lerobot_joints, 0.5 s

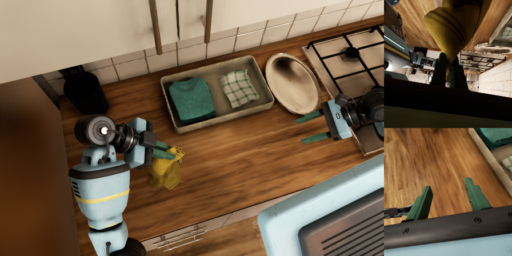R joints 110 47 -51 102 112 -73 -23, 527 -124 1114, 14 80 -59, 98 -18 0, 57. L joints 145 43 -84 53 -37 113 -70, 534 291 1218, -20 -69 -69, 96 -27 -1, 8. Torso joints 365. Base. Camera 265 317 1944, 40 -13 -91, -29 -96 1
{"right_j1.pos": 110.0, "right_j2.pos": 46.6, "right_j3.pos": -50.8, "right_j4.pos": 102.1, "right_j5.pos": 111.9, "right_j6.pos": -73.1, "right_j7.pos": -23.1, "right_grip.pos": 51, "left_j1.pos": 145.1, "left_j2.pos": 43.1, "left_j3.pos": -84.0, "left_j4.pos": 52.9, "left_j5.pos": -37.2, "left_j6.pos": 113.4, "left_j7.pos": -70.1, "left_grip.pos": 7, "t1.pos": 364.9, "forward.pos": 0.0, "left.pos": 0.0, "turn_left.pos": 0.0}

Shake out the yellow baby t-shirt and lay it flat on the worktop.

{"right_j1.pos": 106.9, "right_j2.pos": 47.3, "right_j3.pos": -48.2, "right_j4.pos": 103.7, "right_j5.pos": 113.7, "right_j6.pos": -68.6, "right_j7.pos": -23.8, "right_grip.pos": 51, "left_j1.pos": 147.3, "left_j2.pos": 38.6, "left_j3.pos": -81.0, "left_j4.pos": 48.9, "left_j5.pos": -26.5, "left_j6.pos": 110.5, "left_j7.pos": -62.0, "left_grip.pos": 5, "t1.pos": 365.9, "forward.pos": 0.1, "left.pos": 0.0, "turn_left.pos": 0.0}
